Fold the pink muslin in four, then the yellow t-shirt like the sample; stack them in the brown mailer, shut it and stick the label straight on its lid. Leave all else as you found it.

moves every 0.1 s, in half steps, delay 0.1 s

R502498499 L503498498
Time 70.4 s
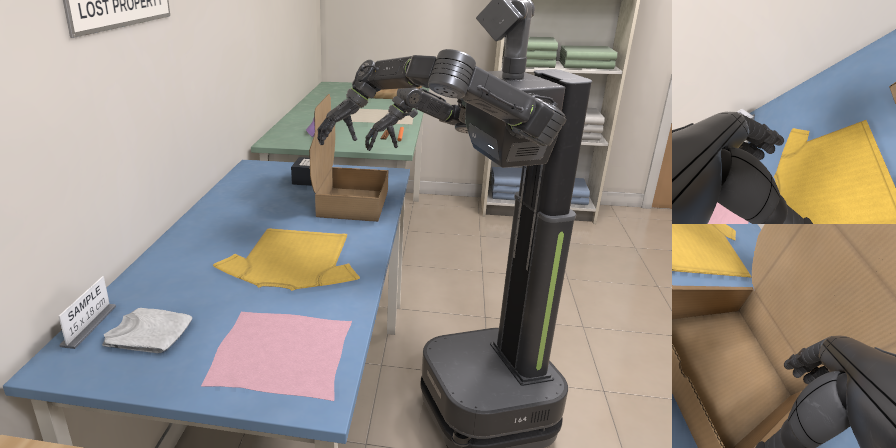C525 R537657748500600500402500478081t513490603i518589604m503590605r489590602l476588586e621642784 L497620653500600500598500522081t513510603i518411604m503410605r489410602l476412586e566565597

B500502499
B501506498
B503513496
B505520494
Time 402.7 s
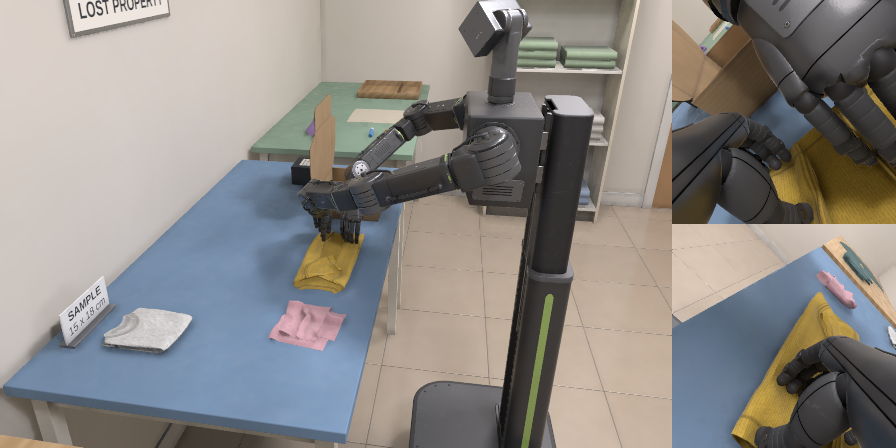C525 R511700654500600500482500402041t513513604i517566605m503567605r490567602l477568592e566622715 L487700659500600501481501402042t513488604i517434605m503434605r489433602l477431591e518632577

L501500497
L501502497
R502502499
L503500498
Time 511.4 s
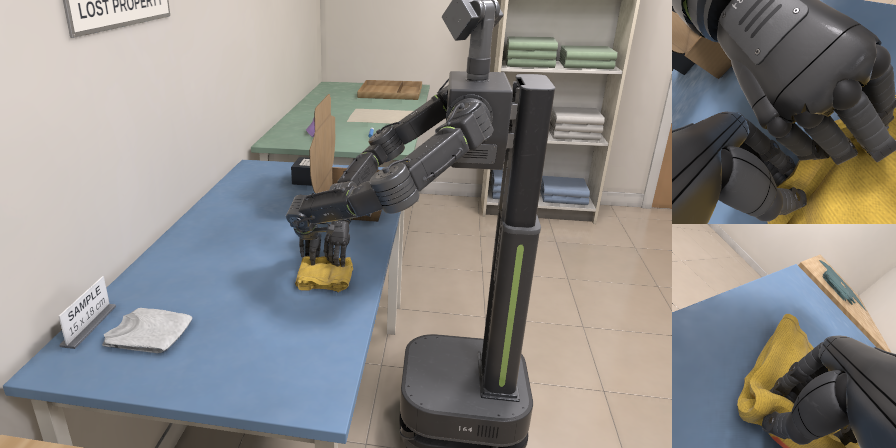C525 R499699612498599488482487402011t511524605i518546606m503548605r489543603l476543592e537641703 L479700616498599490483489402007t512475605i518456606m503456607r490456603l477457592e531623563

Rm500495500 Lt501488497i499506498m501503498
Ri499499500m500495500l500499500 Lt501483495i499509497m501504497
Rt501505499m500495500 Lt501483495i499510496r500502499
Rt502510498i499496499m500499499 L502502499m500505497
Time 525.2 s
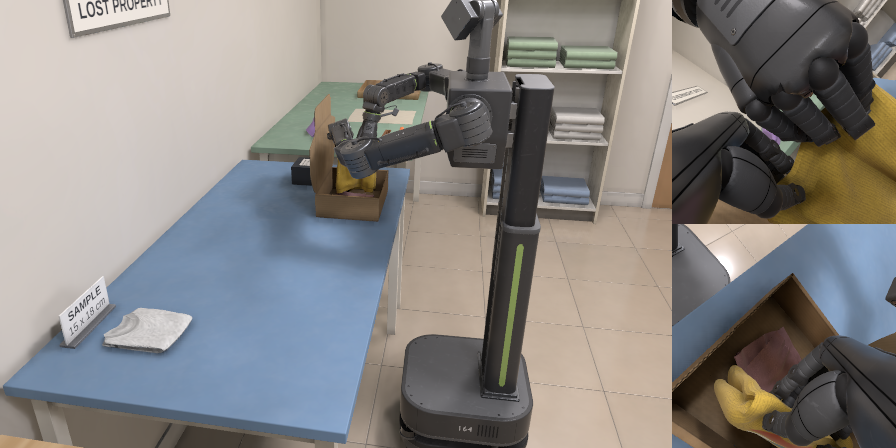C525 R524660743492590544477541412005t512525605i518543606m504544605r489540603l477540592e585605793 L504660746491590544477541412003t513472605i519457606m503457606r489461602l477460592e514628633

R508500525496500500500 L510500524496500500500
R509500523 L507500524
R509500523497500502500 L507500524496500500500
R508500521497500502500 L508500521497500502500
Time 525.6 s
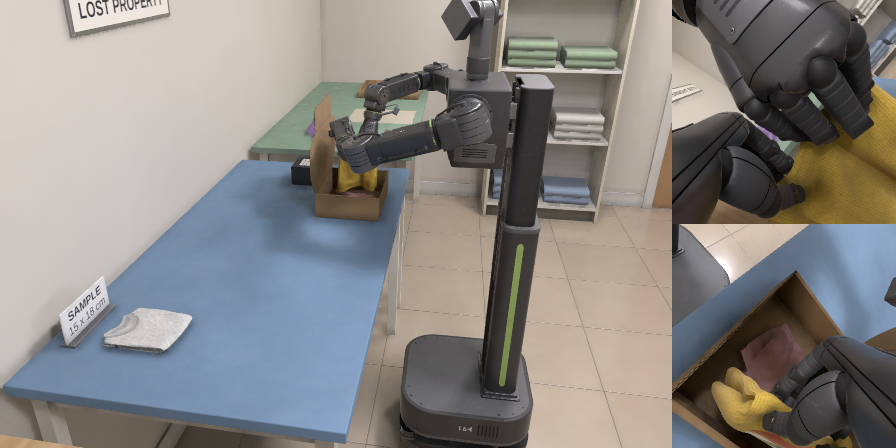C525 R525660747491591541477538411005t512525605i518543606m504544605r489540603l477540592e590604794 L505661751491591541477538411003t513472605i519457606m503457606r489461602l477460592e515627639

R508502521496500500500 L507502519497500502500
R505508520496498500500 L507508519497498502500
R505514520496498500500 L507514519496498500500
R505518516 L505518516496498500500
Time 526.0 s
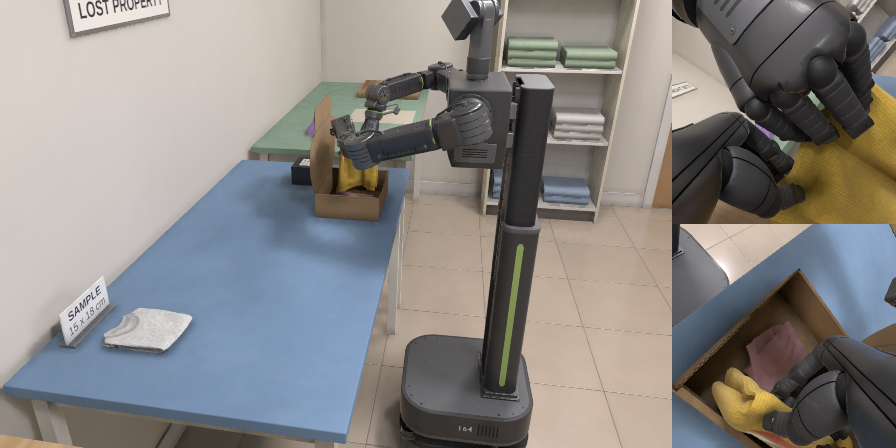C525 R526662751491592538477536409005t512525605i518543606m504544605r489540603l477540592e594604795 L506662755491592539477536410003t513472605i519457606m503457606r489461602l477460592e516626644

R504522511497500502500 L503520510497500502500
R503522501 L503520501497500502500
R501520495 L501520495
R501516490500500500500 L502518492
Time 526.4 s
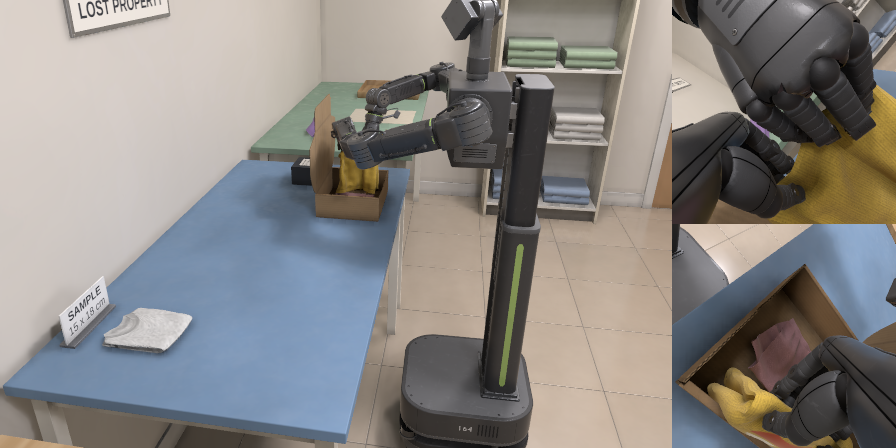C525 R526666753490593537477534409005t512525605i518543606m504544605r489540603l477540592e596604795 L507665757490593536477533409003t513472605i519457606m503457606r489461602l477460592e518627647

R501512490 L501514490
hold
hold
hold
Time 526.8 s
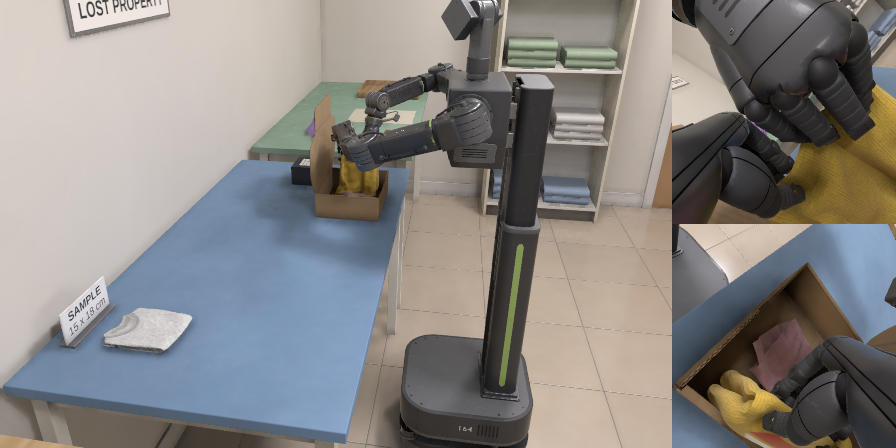C525 R526668752490593536477534409005t512525605i518543606m504544605r489540603l477540592e595605795 L506668756490593536477533409003t513472605i519457606m503457606r489461602l477460592e519628647

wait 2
R501498495 L501498495
hold
R501498495 L501498495
hold
L502498496
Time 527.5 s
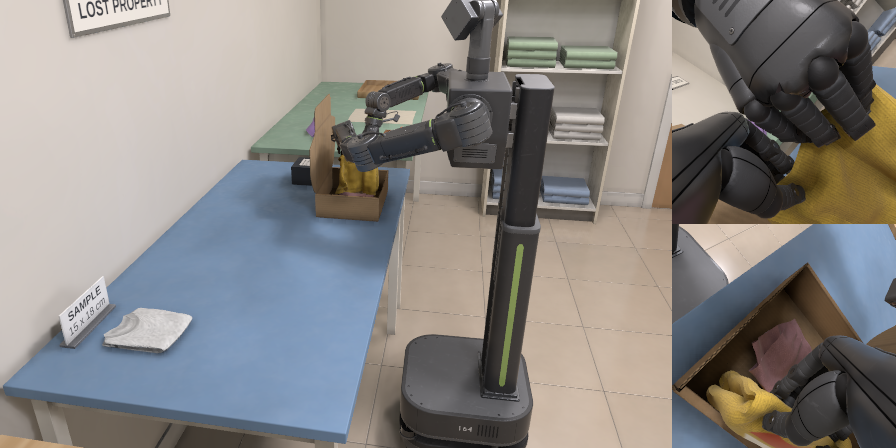C525 R526668752490593536477534409005t512525605i518543606m504544605r489540603l477540592e595605795 L506668755490593536477533409003t513472605i519457606m503457606r489461602l477460592e518628646

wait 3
R500498493 L500498493
R500496488 L500496488
R499496482 L499496482
R498496478 L497496476
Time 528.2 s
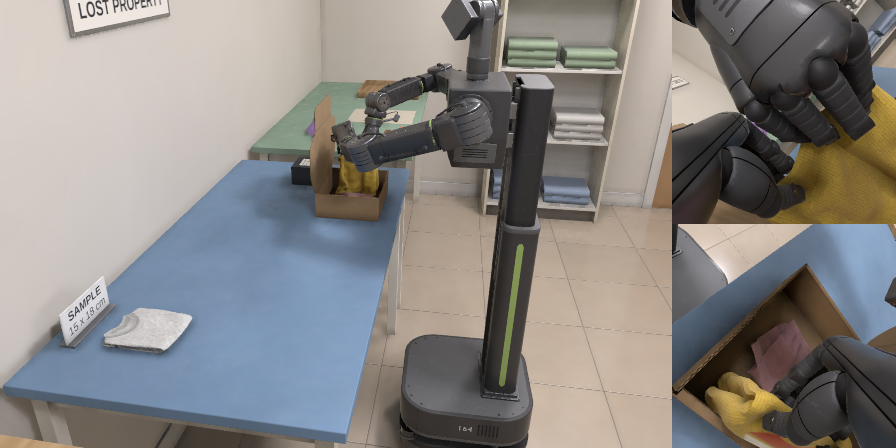C525 R526668751490593536477534409005t512525605i518543606m504544605r489540603l477540592e594605795 L506668754490593536477533409003t513472605i519457606m503457606r489461602l477460592e518628645

R498496473 L497496472502498499500
R498498469 L497498467e487498470
R497498467 L497498467
R497498467 L497498467
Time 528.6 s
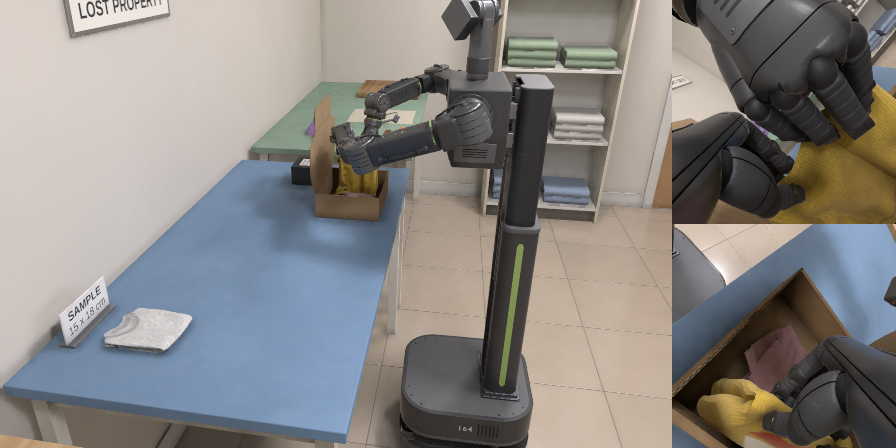C525 R525668746490593537477534409005t512525605i518543606m504544605r489540603l477540592e591606795 L505667750490592537478534409003t513472605i519457606m503457606r489461602l477460592e516628641

R497500467 L497500467
R497502467e471500494 L496504465
R497506464 L498506466
R497508467 L496508465
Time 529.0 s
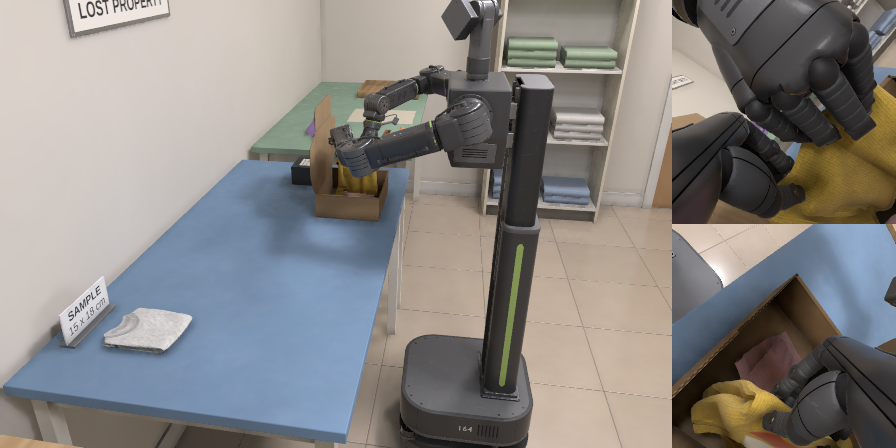C525 R524668741490593537477534409005t512525605i518543606m504544605r489540603l477540592e587607794 L504668744490592537478534409003t513472605i519457606m503457606r489461602l477460592e514628635

R497510467 L497510467
R498510469 L498510469
R498512469 L496512470
R499514470 L497514472
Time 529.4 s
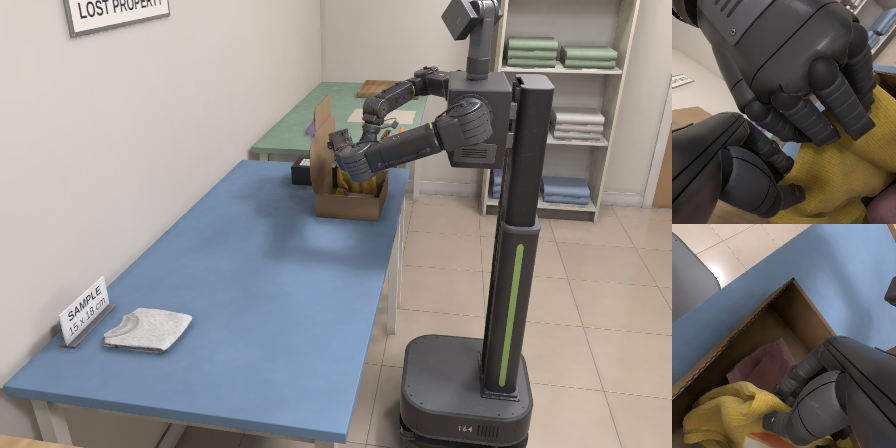C525 R523670735490593537477534409005t512525605i518543606m504544605r489540603l477540592e582608793 L503670739490592537478534409003t513472605i519457606m503457606r489461602l477460592e513630630

R497516472 L497516472
R498516473 L498518473
R497516476 L499516475
R498516478 L498516478
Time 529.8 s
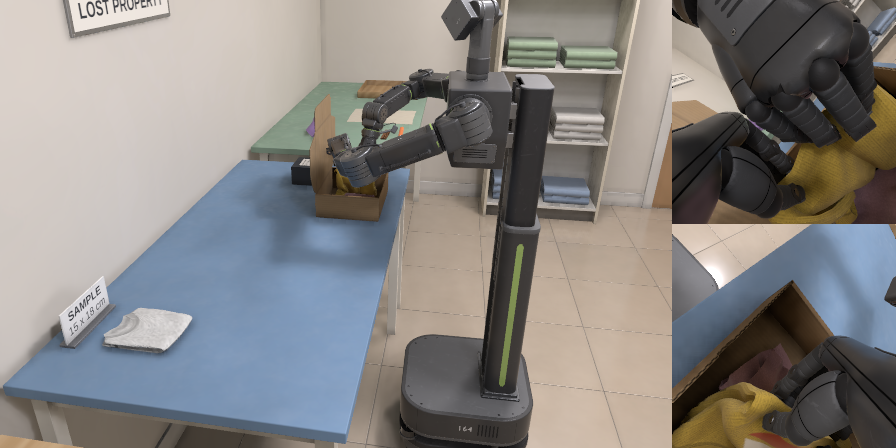C525 R522673731490593537477534409005t512525605i518543606m504544605r489540603l477540592e578610791 L502673734490592537478534409003t513472605i519457606m503457606r489461602l477460592e513632625

R499514482 L499514482
R501510486 L499510487
L501506490
hold
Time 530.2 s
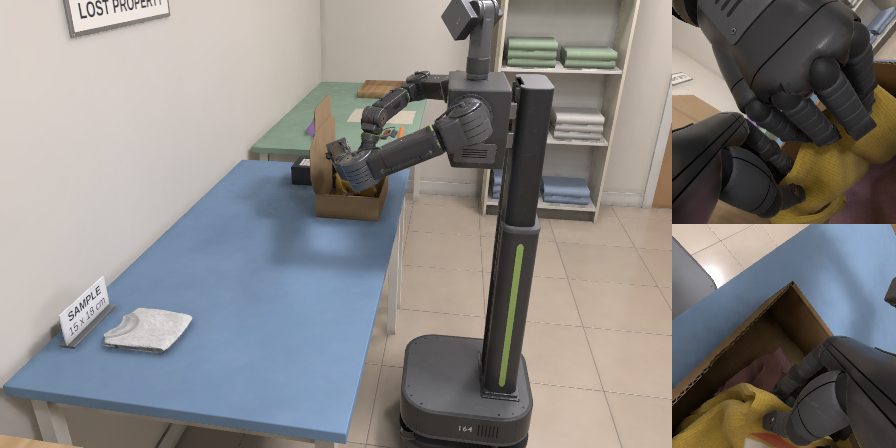C525 R522676728490593536477534409005t512525605i518543606m504544605r489540603l477540592e575612790 L502676732490592537478534409003t513472605i519457606m503457606r489461602l477460592e514633623

hold
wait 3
R501502495 L500502496
R499508491 L499506491
R499514487 L499512487
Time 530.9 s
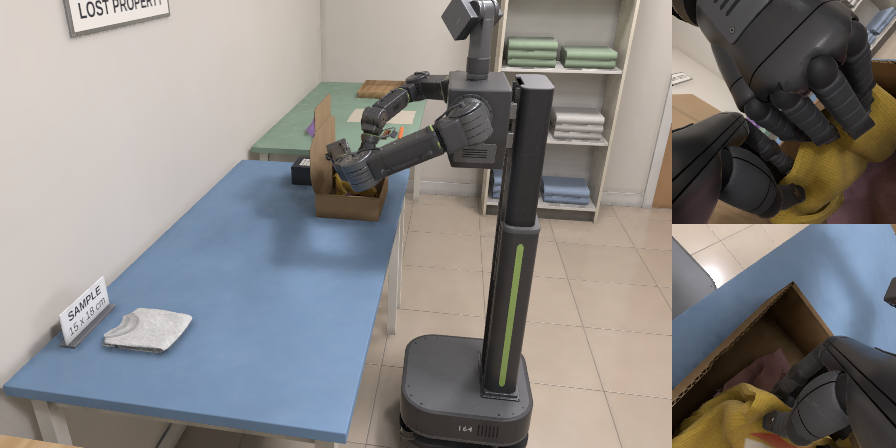C525 R522676728490593536477533409005t512525605i518543606m504544605r489540603l477540592e574612790 L502676731490592537478534409003t513472605i519457606m503457606r489461602l477460592e514634622

R500518484498498501500 L500518484498500501500
R500522481 L499522482
R500526481 L499526482498500501500e502504492
R499526482498500501500 L499526482498500501500e501506495
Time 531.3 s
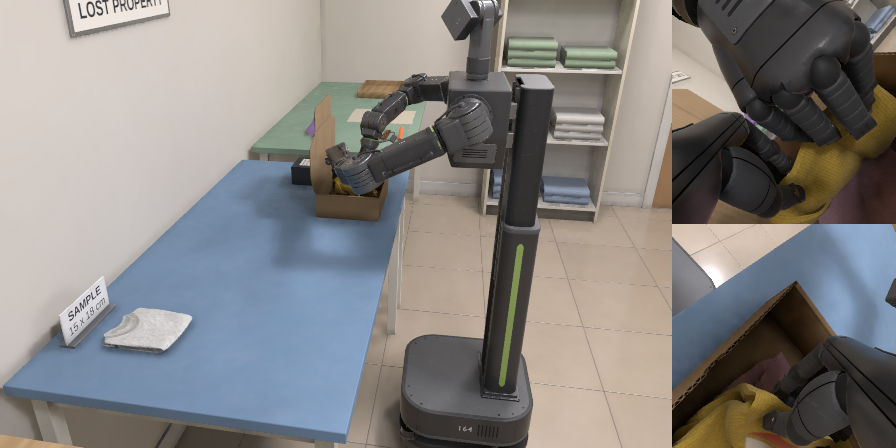C525 R521680725490593536478533408005t512525605i518543606m504544605r489540603l477540592e572614789 L501680729490593536478533408003t513472605i519457606m503457606r489461602l477460592e514635621

R499528482 L499526482497500502500
R500528484496500500500 L500528484496500500500
R501528486 L500528484496500500500
R502528487494498501500 L499530487496498500500
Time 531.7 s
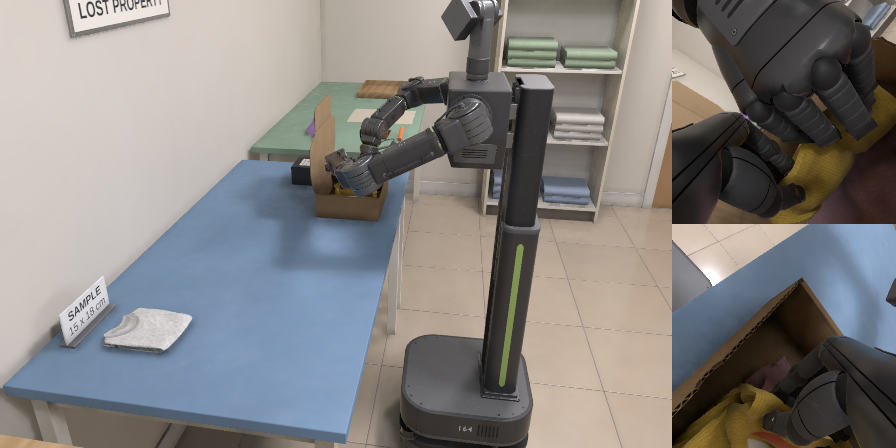C525 R520685722490593534478531408005t512525605i518543606m504544605r489540603l477540592e570617787 L501685726490593534477531408003t513472605i519457606m503457606r489461602l477460592e515636619

R500528488 L500530488494498501500
R500528488495498503500 L501528490
R499528491495500503500 L501526490494500501500
R500522493494500501500 L500522493
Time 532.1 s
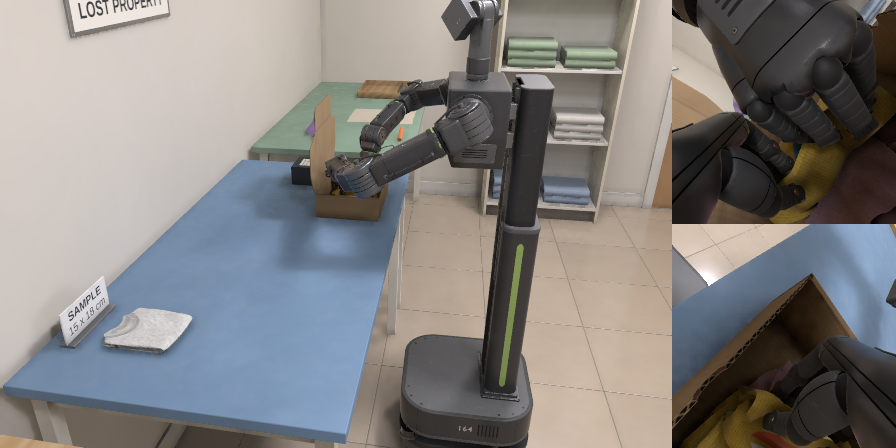C525 R520690721488594531478528407005t512525605i518543606m504544605r489540603l477540592e570619786 L500690724489594531478528407003t513472605i519457606m503457606r489461602l477460592e516638619

R501516495 L501518495497500502500
R502510496
hold
hold
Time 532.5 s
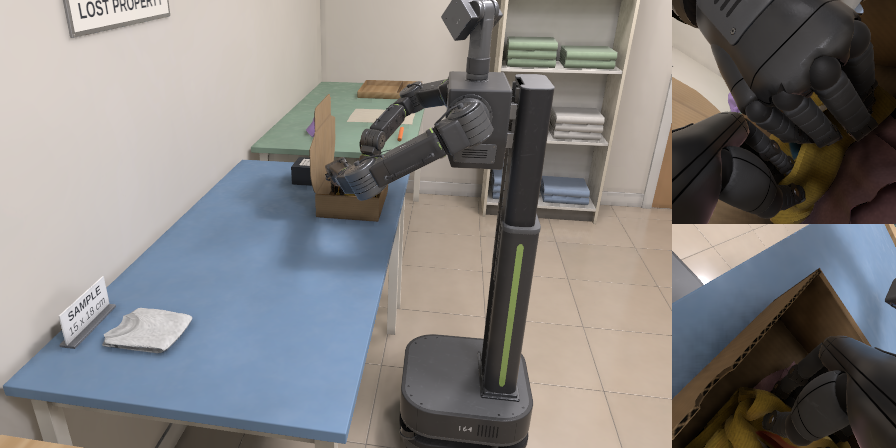C525 R520693720488595529478526406005t512525605i518543606m504544605r489540603l477540592e570621786 L500693724488595529478526406003t513472605i519457606m503457606r489461602l477460592e517639620

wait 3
R500496496497498502500t502515496i499493497r500499499 L501498495496498500500t501487496i498509497m501504498r500499500l500499500
R500496493494498501500t501507498i499502500m499505500r499507501l498507502 L501498490494498501500t500495498i499500500m500496500r499492501l498493502
R501496490492498502500t501493500i499514501m499515501r499519501l497522502 L500496488492498502500t500509500i499487501m500483501r499477502l497478502
R501496490492500502500t501484500i500523501m500523500r500527500l500528500 L501496490491498501500t500518500i500477500m500475500r500473500l500473500
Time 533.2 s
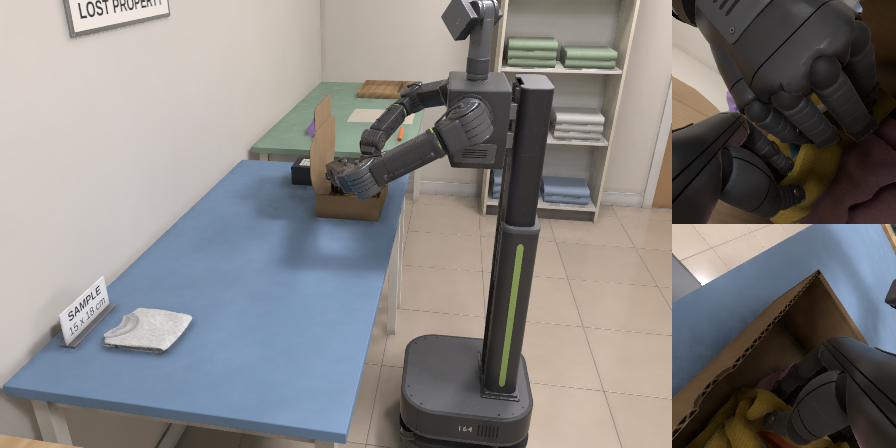C525 R520693720488595527479524405006t512526605i518544606m504545605r489542603l476541592e570621786 L500693723488595527478524405004t513472605i518456606m503456606r489459603l476458592e516638620

R501496490492500502500t501481500i500525499m500519500r501518499 L501496490491498501500t500520500i500478499m500481499r500482499l502478498
R499496491492498502500t500488499i500514498m500512499r501508498e501496502 L501496490491498501500t500512499i500484498m500488498r501492498
R499496491492498502500t500496500r501505499l501505499e499492503 L501496490490498503500i500493499r501494499l501494499
R499496491491498501500l501503499 L499494491490498503500t500501500m500498500
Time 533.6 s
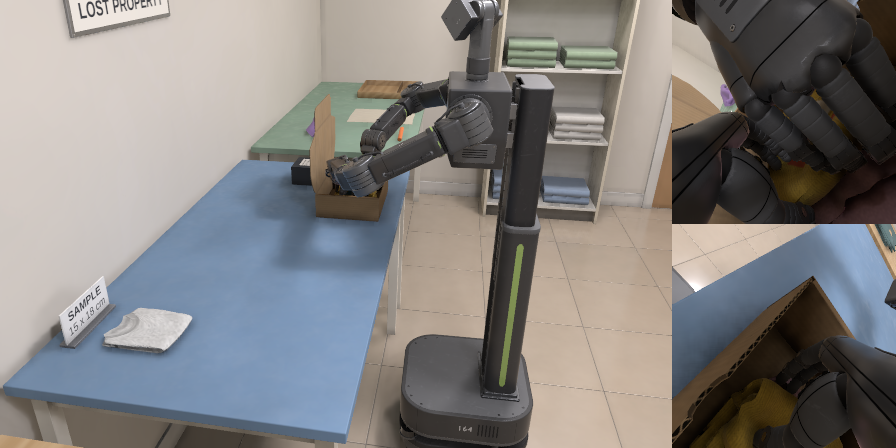C525 R520693718486597522479519404047t513509604i518569606m503568605r489566603l476569593e571621786 L500693721487597522479519404046t513491605i518432606m503432605r489434603l476431592e515636620

R501496490491500501500 L502494492492498502500
R499496491489498502500 L502496492491498501500
R500496493490498503500 L502496492491498501500t500499500
R500496493492498502500 L500496493491498501500
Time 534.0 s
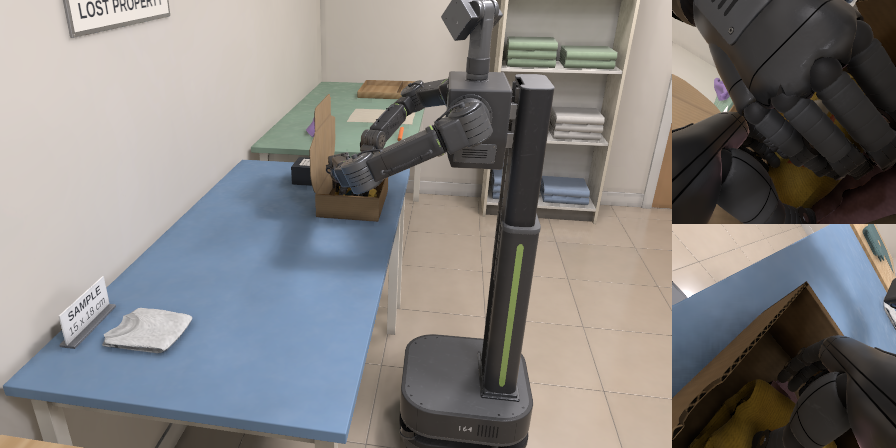C525 R519692716485598517480514403048t513509605i518570605m503570605r490570602l477572592e571620786 L500693720485598516481513403049t513492604i518430605m503430605r490430602l476428592e514634620

R502496492492500502500 L499496491491498501500
R501496490491500501500 L500496493492500502500
L500496493494500501500
hold
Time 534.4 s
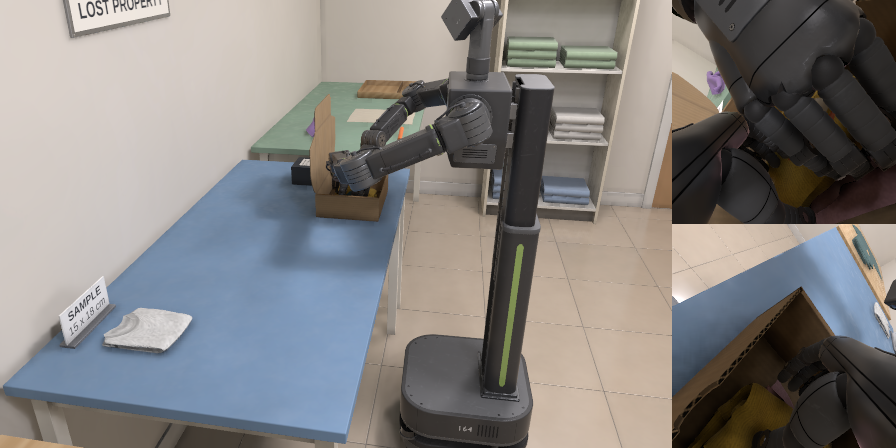C525 R519692715484598511481508402048t513509605i518570605m503570605r490570602l477572592e572621787 L499692719485598511481508402049t513491604i518430605m503430605r490430602l476428592e513633621

hold
hold
hold
R502492496497498502500 L504492495497500502500
R502484492494498501500 L505482492494498501500
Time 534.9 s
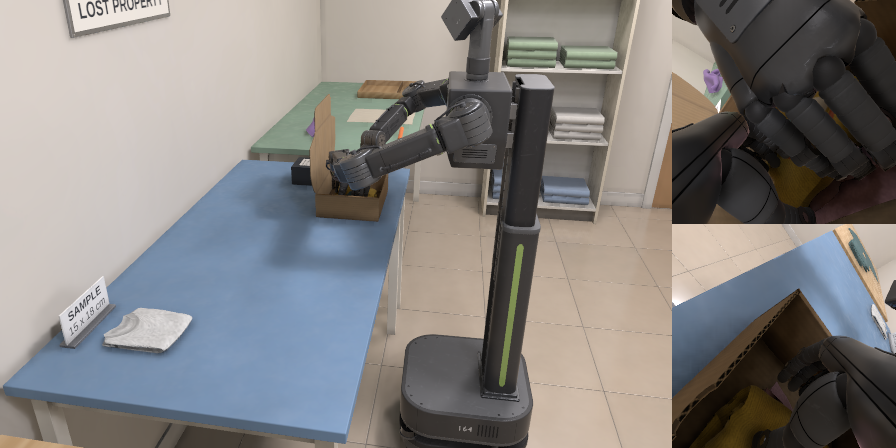C525 R519692715484598510481507402048t513509605i518570605m503570605r490570602l477572592e572621787 L499692718484598509481506402049t513491604i518430605m503430605r490430602l476428592e513632621

R504472491489498502500 L505472492490498503500e489472504
R504464491488498503500 L505464492489498502500
R504458495489498502500 L504458495489498502500
R502456499492498502500 L503454498491498501500
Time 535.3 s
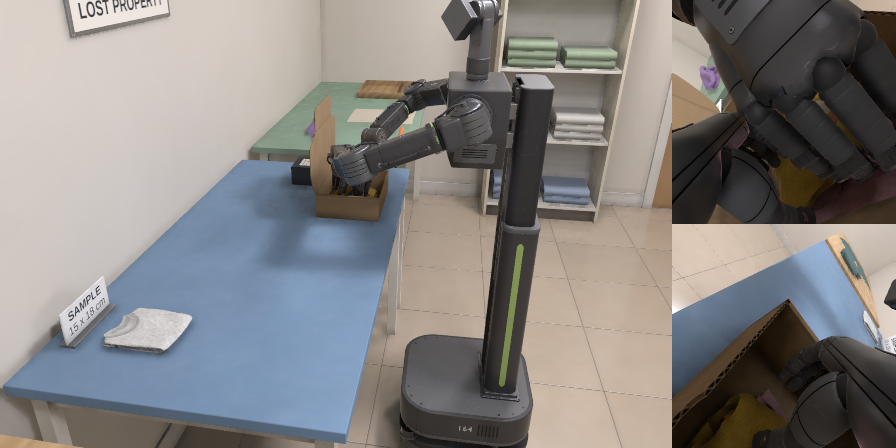C525 R519688714483598504482501402048t513509605i518570605m503570605r490570602l477572592e574619788 L500688717483598505482501402049t513491604i518430605m503430605r490430602l476428592e511628621

R501452502494498501500 L503452501494500501500
R503452501494498501500 L502450503494500501500
R502456503 L502454503
R503462505496498500500 L503460505496500500500
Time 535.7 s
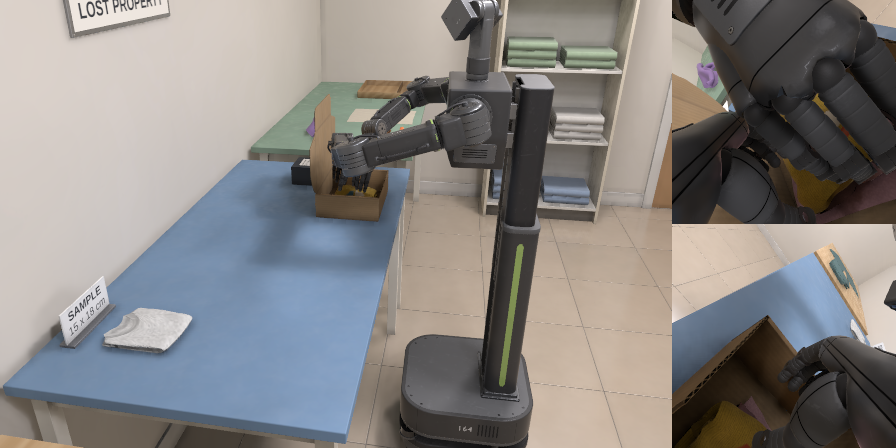C525 R519680714482598500483496402048t513509605i518570605m503570605r490570602l477572592e577616790 L500680717482598500483497402049t513491604i518430605m503430605r490430602l476428592e510623622

R504476502 L504476502
hold
R501496497
hold
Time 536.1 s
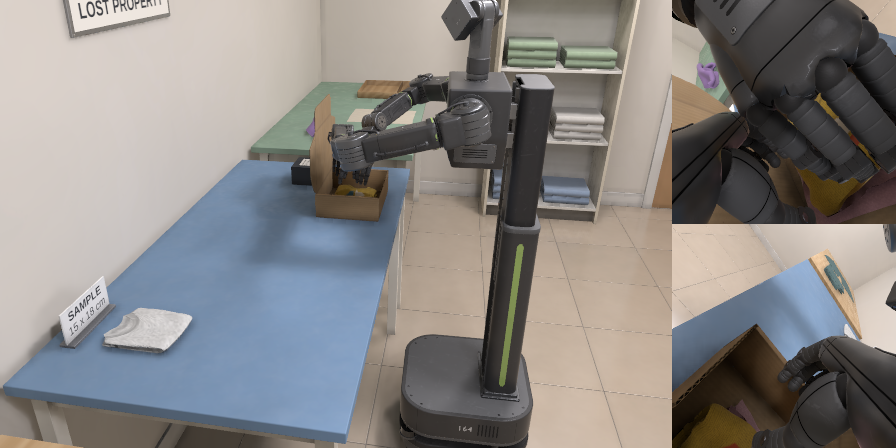C525 R520675715482598497484494401048t513509605i518570605m503570605r490570602l477572592e579614791 L500675718482598498483494402049t513491604i518430605m503430605r490430602l476428592e509620623

hold
R504486507503502501500 L503484489503498501500
R507470516504504500500 L503470477504498500500
R509452532506508499500 L503452461509496499500
